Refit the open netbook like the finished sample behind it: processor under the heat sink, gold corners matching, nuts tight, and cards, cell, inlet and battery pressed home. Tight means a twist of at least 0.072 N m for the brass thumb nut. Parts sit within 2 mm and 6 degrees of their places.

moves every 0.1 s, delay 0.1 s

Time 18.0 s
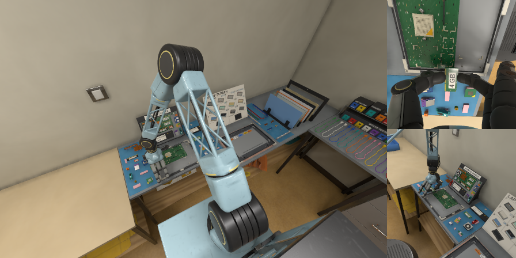C546 R436724380500600499547499412023t500476658i530613666m500522660r470616664e484551368

R532500540
R532500540
R532500540
R531500540
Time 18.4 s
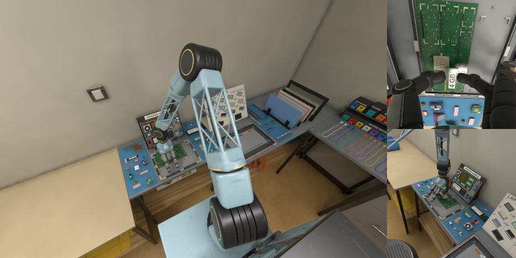C546 R450724398500600499547499412023t500476658i530613666m500522660r470616664e500553376

R531500538
R528500536
R524502530
R518506524
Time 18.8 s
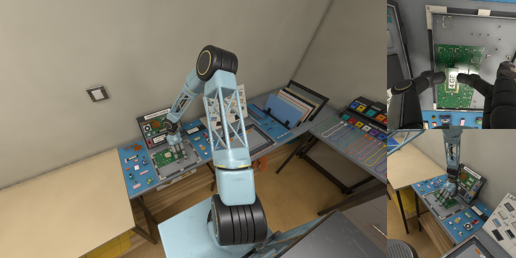C546 R462724414500600499547499412023t500476658i530613666m500522660r470616664e515557382

R512509516
R506510507
R502509502
hold
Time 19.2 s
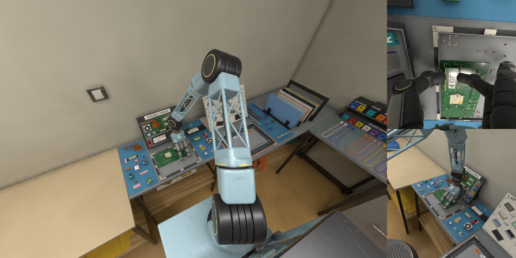C546 R467728420500600499547499412023t500476658i530613666m500522660r470616664e520561385

hold
hold
hold
R499500499
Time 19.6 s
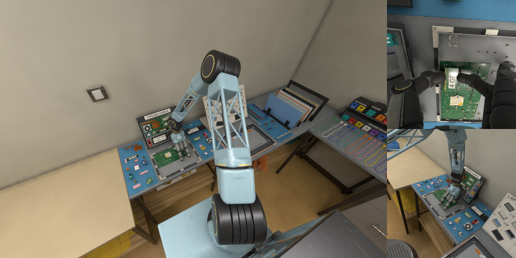C546 R467729420500600499547499412023t500476658i530613666m500522660r470616664e520562385

hold
R500501500
R500503501
R500504501500501500500
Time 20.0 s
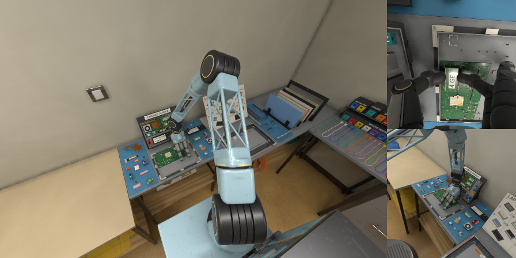C546 R467729420500600499547499412023t500476658i530613666m500522660r470616664e519562385

R500504501
R500502500
hold
hold
Ri500503498m500499500
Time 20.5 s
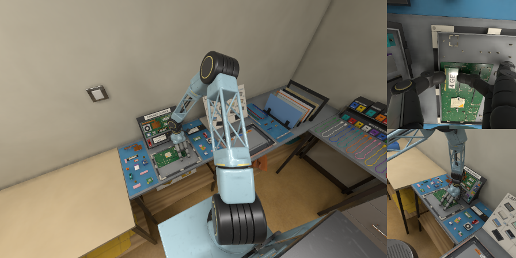C546 R467730420500600499546499411023t500476658i530613666m500522660r470616664e519563386

Rt500500499i500501500m500499500
Rt500499500m500501500
hold
Rt500498500i500499501m500502500r500501500
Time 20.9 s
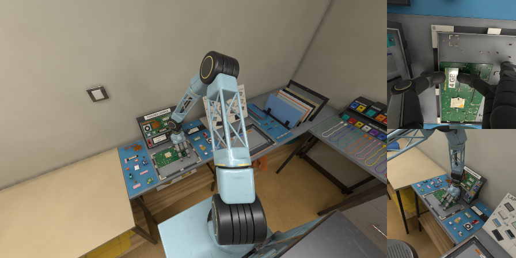C546 R467730420500600499546499411023t500476658i530614666m500522660r470616664e519563386

Ri500506496m500502500r500505497
R501499500i500508494r500506495
R500499500i500507494r500505495
R500498500i500506495r500504496
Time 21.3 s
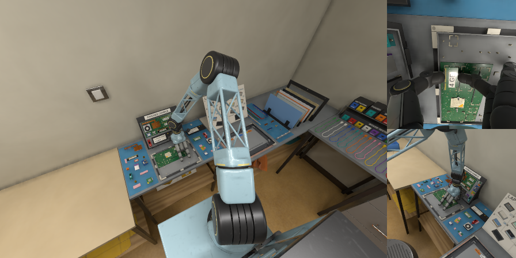C546 R467730420500600499546499411027t500474657i530619662m500524660r470620661e519563386

R499497500i500504496
R500497500i500503497r500502498
R500497500
R500497500
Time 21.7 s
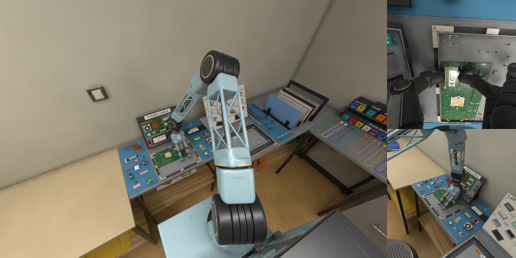C546 R467729420500600499546499411027t500474657i530624658m500524660r470624657e519562386

Rr500501500
hold
hold
R499501499t500503500m500497500
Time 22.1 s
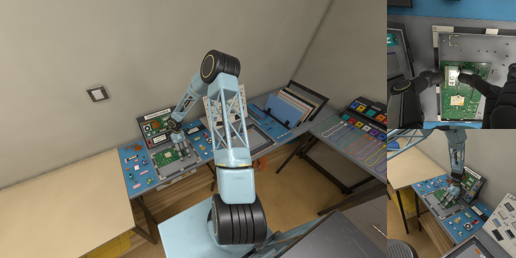C546 R467729420500600499546499411027t500474657i530624657m500524660r470626656e519562385

R497501498t500505500m500495500
R497501498m500495500
R497501498t500504500m500495500
R497501497m500495500
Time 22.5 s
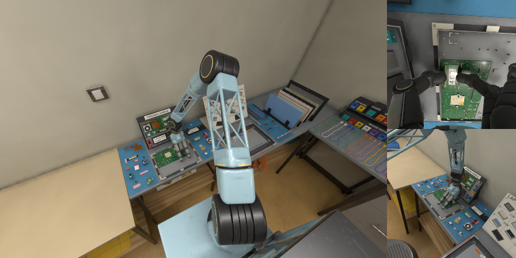C546 R466729419500600499546499411018t500478657i530624657m500519660r470625657e519562385

R497501497t500503500m500495500
R497501497t500503500m500495500
R497501498t500504500m500495500
R498502499t500504500m500495500
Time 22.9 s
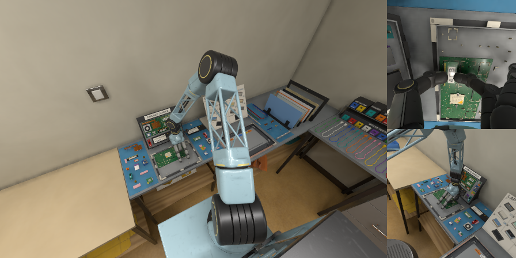C546 R464730418500600499546499411010t500481658i530624657m500514660r470625657e517562385

R499503500t500504500m500495500
R500505500t500504500m500495500
R500507500t500504500
R501509499t500504500
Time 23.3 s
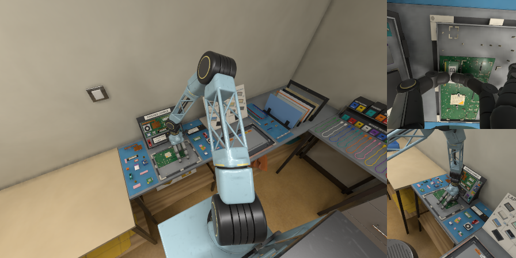C546 R464731418500600499547500411000t500485658i530624657m500508660r470625657e516563386

R501510499t500504500
R501510498
hold
Rt500503501
hold
R501509498t500498501m500505501
R501503498499500500500t500493502m500510502
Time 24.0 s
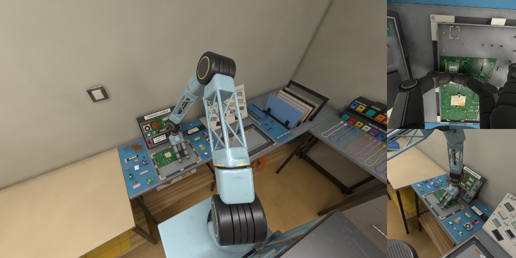C546 R463731419500600500547500411000t500487657i530624657m500508659r470625657e515563386

R502496498t500488502m500516502
R501491499t500483502m500520502
R501488500t500485501m500515500
R506488502t500489501m500509500
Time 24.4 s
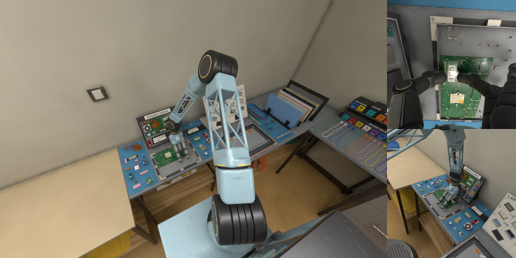C546 R464729418500600499546499411026t500475658i530624657m500525660r470625657e517562385

R514490504t500491500m500507500
R525495506t500493501m500506501
R533499509t500495500
R540500511
